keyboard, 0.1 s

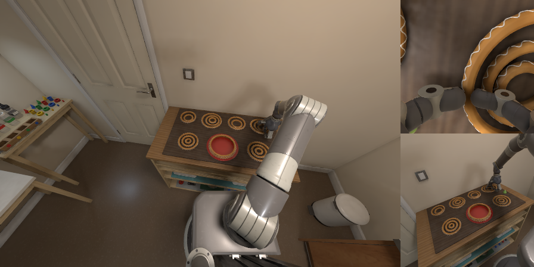R 510 836 641, 0 100 5, 7 -5 100, 5, tips 0 -14 158, 30 99 175, 0 14 161, -30 101 174. Base. Camera 872, 0 79 61, 100 0 0

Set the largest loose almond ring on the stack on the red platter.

> r5 i1 x5 index 0 -2 0 ring 0 -1 0
